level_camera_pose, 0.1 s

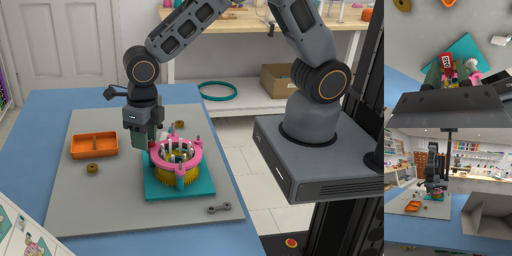R -102 479 735, 0 100 0, 37 0 93, 33. Base. Camera 573, 1 52 86, 100 -3 0
R474620434500600500537500593033 B500500500

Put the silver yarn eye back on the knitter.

R474619434
